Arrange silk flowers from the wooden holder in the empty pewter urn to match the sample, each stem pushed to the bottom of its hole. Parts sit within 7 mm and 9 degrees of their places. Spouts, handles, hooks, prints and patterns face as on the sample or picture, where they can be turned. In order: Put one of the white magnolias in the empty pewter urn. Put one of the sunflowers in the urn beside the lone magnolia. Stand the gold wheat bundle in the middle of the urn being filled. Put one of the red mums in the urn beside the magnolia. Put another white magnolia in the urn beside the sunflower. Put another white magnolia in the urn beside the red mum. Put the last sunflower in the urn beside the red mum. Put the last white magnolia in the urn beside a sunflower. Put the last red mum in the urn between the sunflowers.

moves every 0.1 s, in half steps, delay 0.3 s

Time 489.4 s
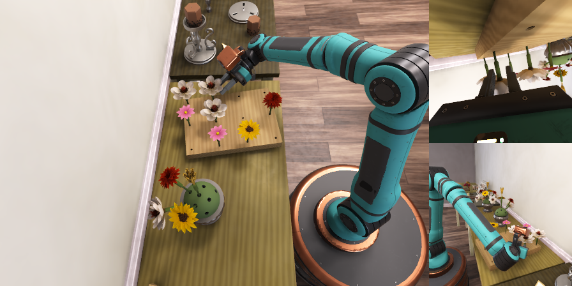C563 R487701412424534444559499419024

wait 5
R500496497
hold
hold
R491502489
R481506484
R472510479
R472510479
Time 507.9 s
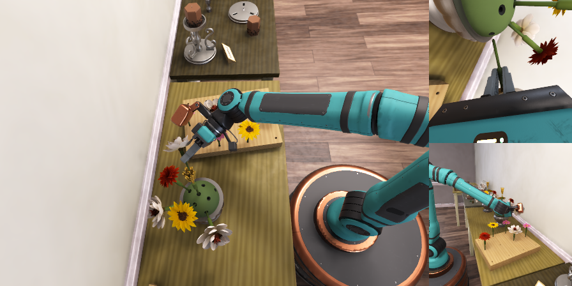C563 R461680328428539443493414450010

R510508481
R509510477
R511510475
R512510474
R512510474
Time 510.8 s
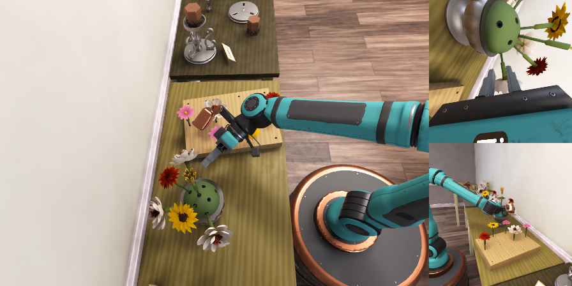C563 R482681326425543450494420441024

R597538523545500510500
R591546531544500512500
R582552541543498514500
R575554549543498514500
R560550559543496514500
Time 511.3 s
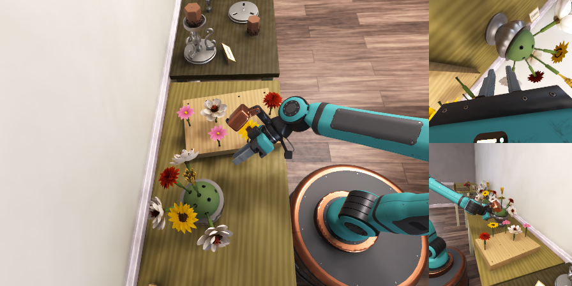C563 R505687330421552467497443418024

R547540568543496514500
R530526579543494514500
R517514585541494515500
R506502581537494513500
R498494569532494513500
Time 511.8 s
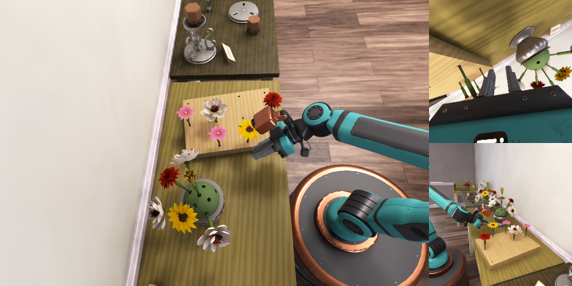C563 R519697342416551481504472404024

R496490551523496509500
R496492535515498506500
R497492521508500504500
R499494511504500502500
R500496506504500502500
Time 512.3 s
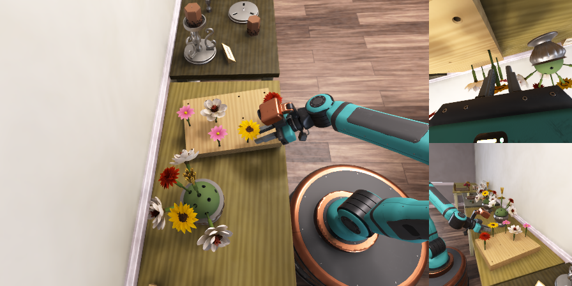C563 R520698356412547489510495401024

hold
hold
hold
hold
hold
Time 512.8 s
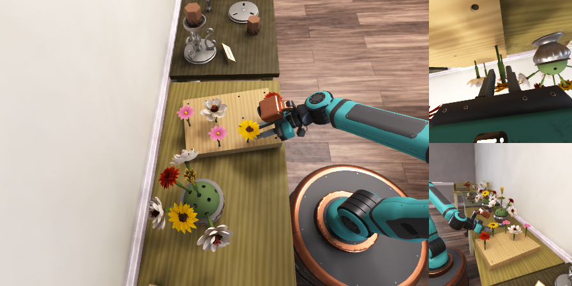C563 R519697359412546491510500401024

R503498500
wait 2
R490504498
R479512497
R471516496
R471516496
R479510497
R487506497
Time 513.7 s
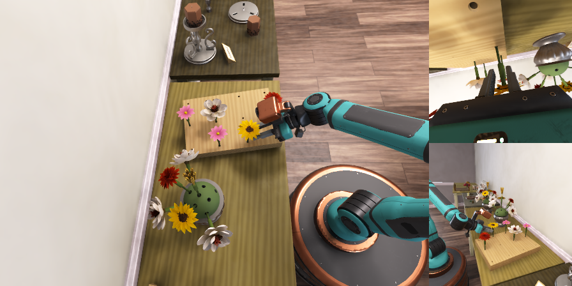C563 R516699359412546491510500401024

R496500498
R499498498
hold
R500498500500500500476
hold
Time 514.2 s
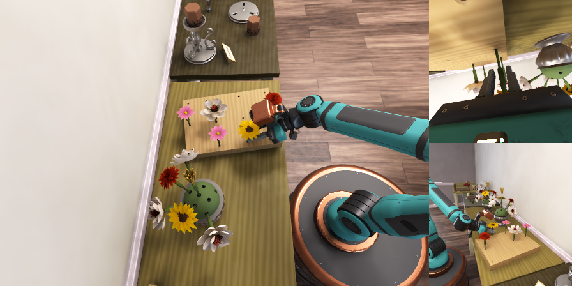C563 R513701358412546491510500401024

hold
hold
hold
hold
hold
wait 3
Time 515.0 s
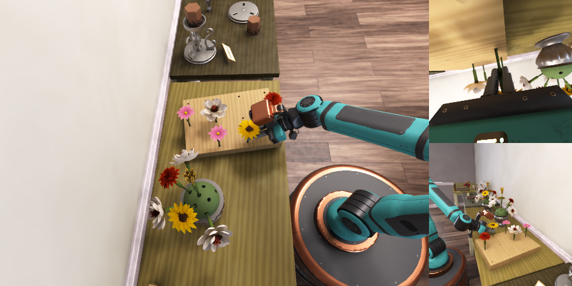C563 R513701359412546491510500401010

R502486499
R502470499
R502450499
R502438499
R496426493498500501500
R490420485494502502500
R472418464485504504500
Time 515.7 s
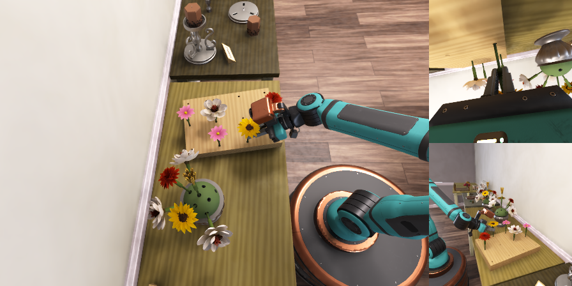C563 R513697359412546491510500401010

R455422444478506508500
R438430424471508512500
R430436410465510514500
R426444403460510515500
R425450401460510515500
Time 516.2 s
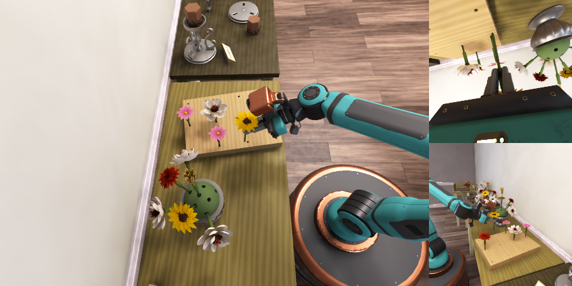C563 R509681353411544490508493401010

R426456406462510514500
R430460410463510512500
R439466421468508511500
R450472435474506509500
R464480454481504508500
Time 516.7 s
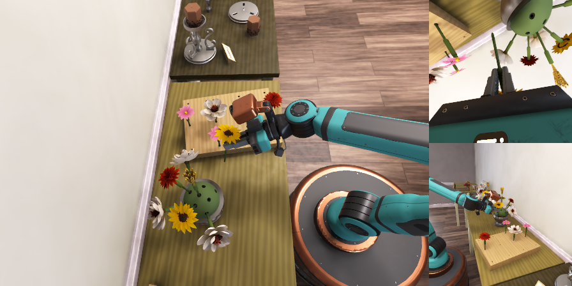C563 R492669334406532487502467405010

R477486470487504506500
R487490482
R494494490
R498496494498500501500
hold
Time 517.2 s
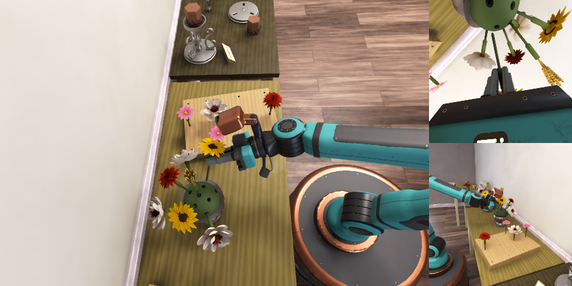C563 R481664321404523486501450413010

hold
hold
R498500491505500496500
R496504485509498492500
R493508482
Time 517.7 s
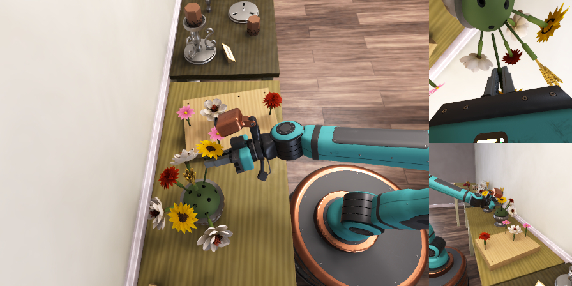C563 R480663319403522486501449414010

R494514484
R496520485
R496524485
R496526483
R493530482498500501500
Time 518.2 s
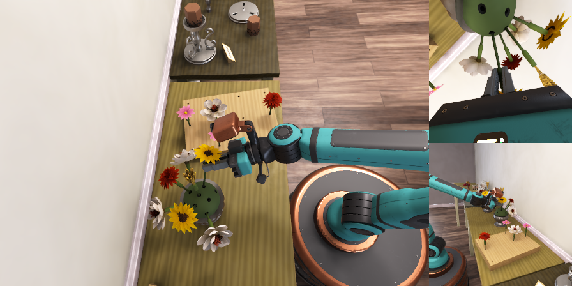C563 R479665317404526487499452412010

R493532482
R494532484496500501500
R497522487
R498514491
hold
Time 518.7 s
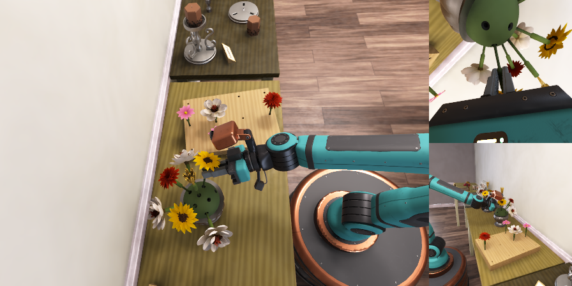C563 R478672313404525487500451413010

hold
hold
R500506497
R502504499503498497514
R502502499
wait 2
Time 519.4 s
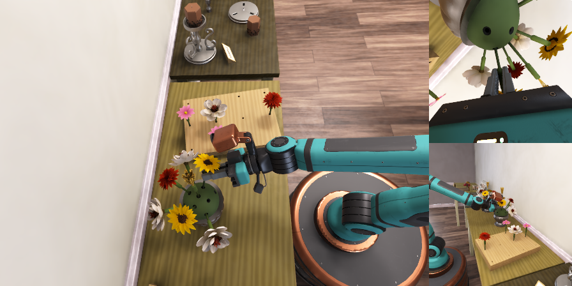C563 R477672313404523487500450413010

R504496499
R514492501
R528490505
R549488511502502499500
R563492523503502497500
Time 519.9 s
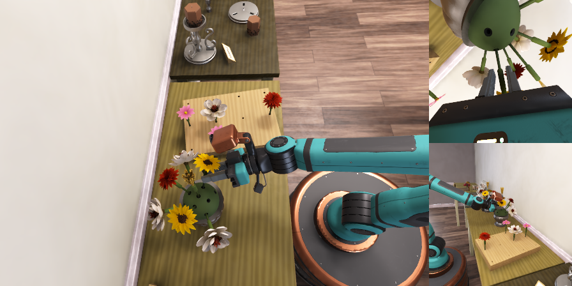C563 R477673313404524486500451413024

R569512541508504494500
R567534561511506491500
R557558580517510489500
R546570592520512486500
R535578601524514485500
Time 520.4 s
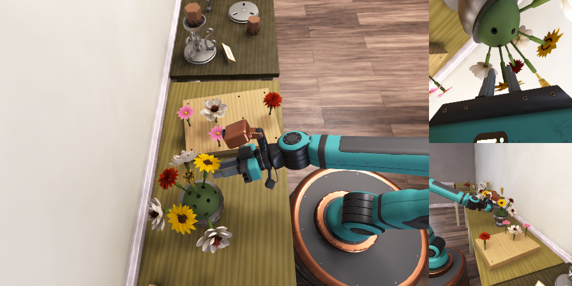C563 R487672316404526487499453412024

R526578606524514485500
R519574612524514485500
R510568617524514485500
R496558623527516485500
R486546627527516485500
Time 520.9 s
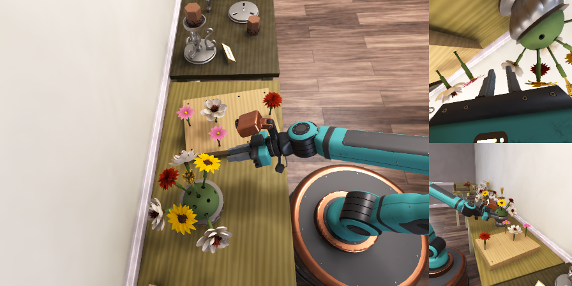C563 R497688338407537501487468406024

R475534626525516487500
R470524619524514488500
R467514604521512490500
R470508585518510493500
R476504562512508495500
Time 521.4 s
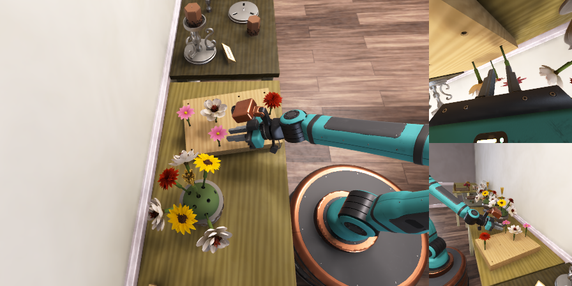C563 R496699364412545518474487404024

R485502541509506498500
R494498524
R497498513504502499500
hold
R500498503
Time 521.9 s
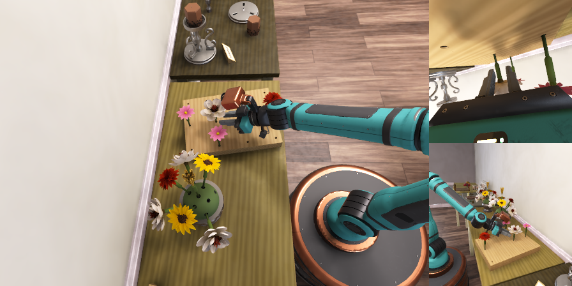C563 R490701379416546527468498405024

R500498500
hold
hold
hold
R490504503
R478510505
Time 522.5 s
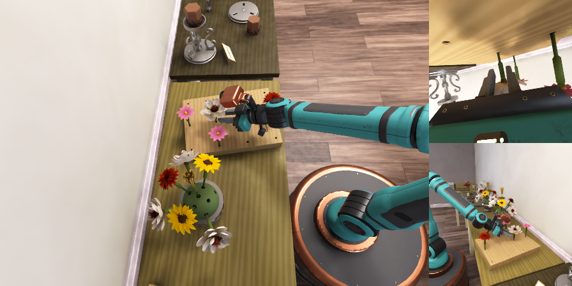C563 R490701381416546529468500405024

R470514507
R470514507
R478508505
R487504503
R496500501
hold
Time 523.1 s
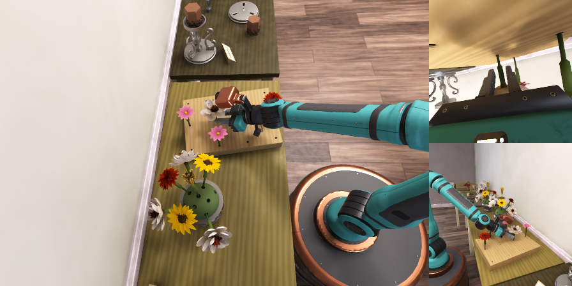C563 R485704382416546529468500405024

hold
R502498499500500500476
hold
hold
hold
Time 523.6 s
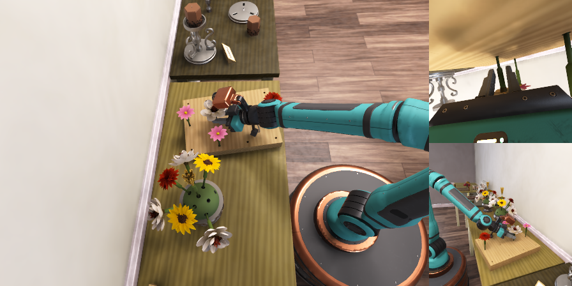C563 R483705383416546529468500405022

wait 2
R502484499
R502470499
R502448499
R502434499
R503418497497504503500
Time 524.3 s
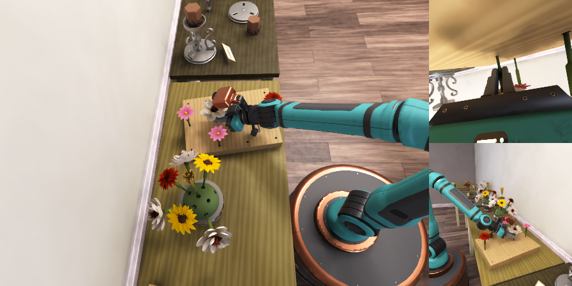C563 R483704383416546529468500405010

R505410493494508502500
R508412488488514502500
R511418483484516503500
R512430480481520503500
R512440477480520504500
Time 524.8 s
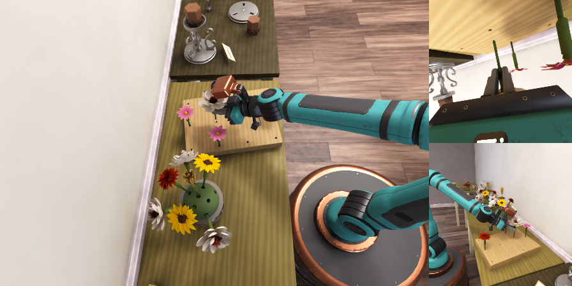C563 R484687382417547530464497407010

R513450478481520505500
R513456478483520504500
R512464477483520504500
R512468477483522504500
R511472475483522504500
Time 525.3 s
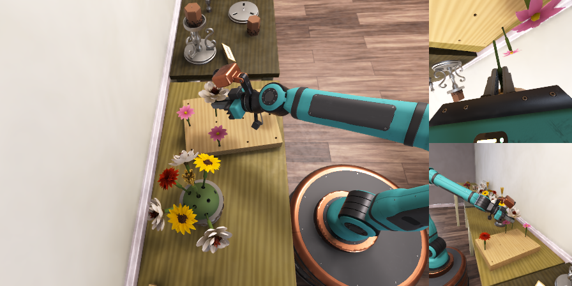C563 R486675378420549535453484413010

R511474475484522506500
R512478471484522506500
R513482468482524507500
R512488461480526507500
R514490457478530505500
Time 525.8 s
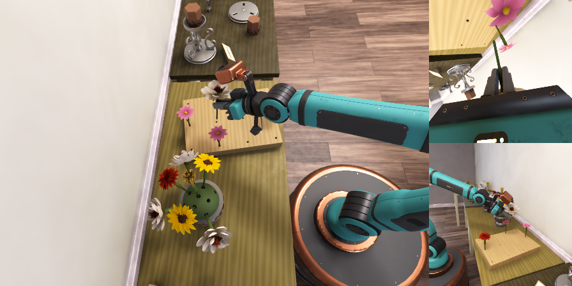C563 R488669373424551541440472425010

R514496449477532507500
R516500445475536508500
R517506439474536509500
R517508436472538510500
R517512436472538510500
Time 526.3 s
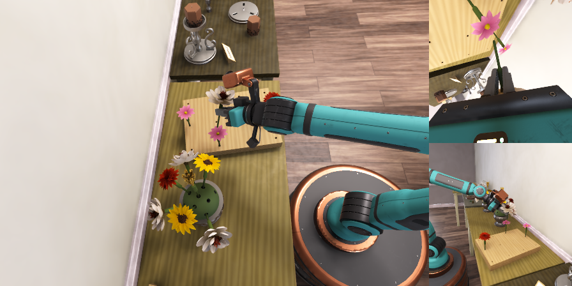C563 R491668364431554548428459444010

R517514436472538508500
R516516435472538508500
R517516433472536508500
R517516433472536508500
R517518431471536509500
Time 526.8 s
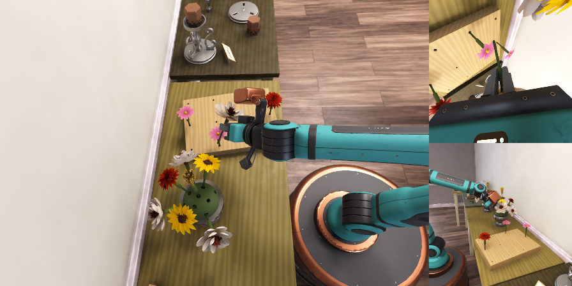C563 R494671349443561555420444479010

R517518431471538509500
R515518430471538509500
R515516430472538508500
R515518430472536508500
R515518430472536508500
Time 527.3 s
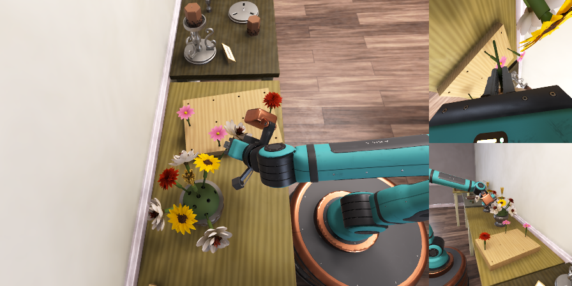C563 R497675334454569556423437514010

R515518430472536508500
R511518433472534508500
R511516438475530505500
R508510454480524504500
R507506468487516503500
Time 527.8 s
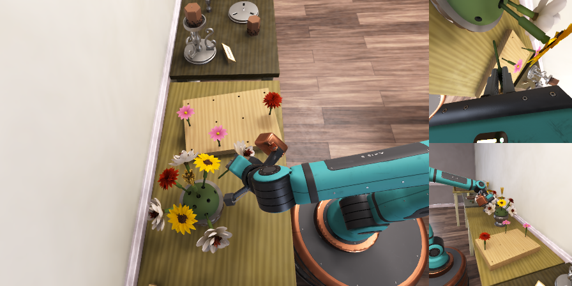C563 R500678321464576554434438543010

R504504483491510502500
R502502490
hold
R502498496
R503498497498500501500
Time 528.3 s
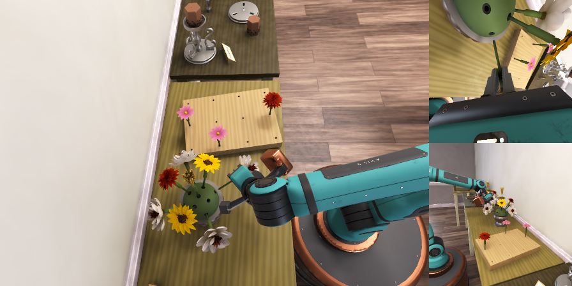C563 R501681312469581549444442559010

hold
hold
hold
R496500498502502499500
R492504496
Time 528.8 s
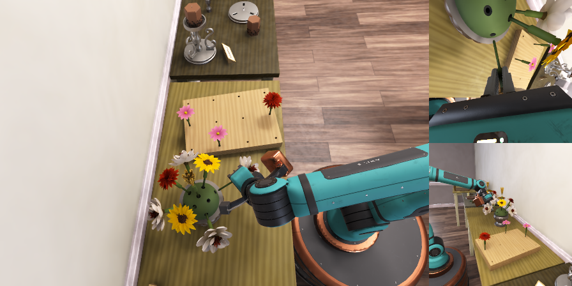C563 R501681312469582549444443560010

R484508493502502499500
R482510491
R479510491
R479510491
R478510490
R475512489
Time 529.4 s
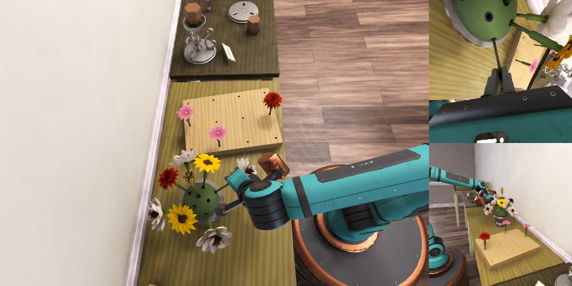C563 R498682311470581550444443560010

R475512489
R477512491
R484508493
hold
R499502498
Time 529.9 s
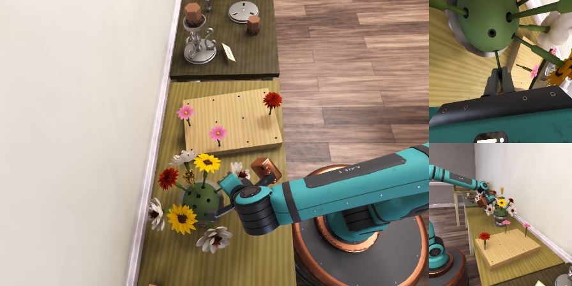C563 R493685309470581550444443560010

hold
hold
R500502500500500500514
hold
hold
hold
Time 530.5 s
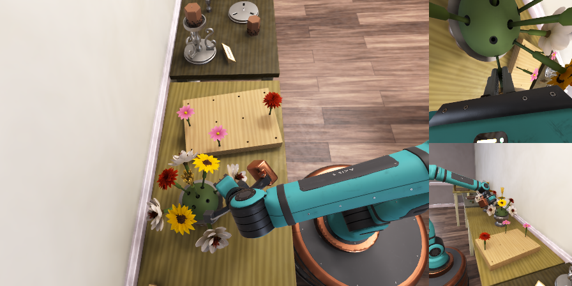C563 R492685308470581550445442560010

R505490496
R509480489
R515464480
R518448469
R522436461502496496500
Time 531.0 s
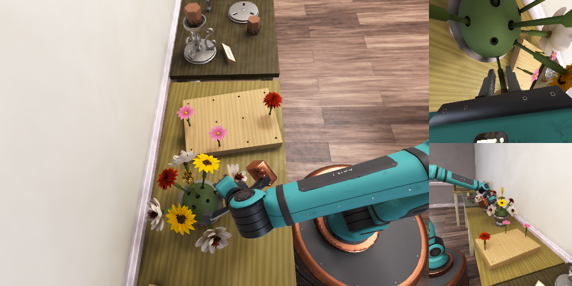C563 R491686308470581550444442560024

R524426454505494491500
R533424465510490487500
R544428484514488483500
R558440516516486479500
R568456547521484475500
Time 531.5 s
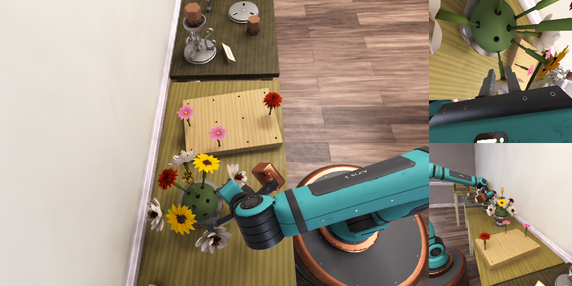C563 R495675301471581550442443558024

R573480577522484471500
R573502596524482469500
R567522608527482470500
R560536612525482471500
R554546614525482471500
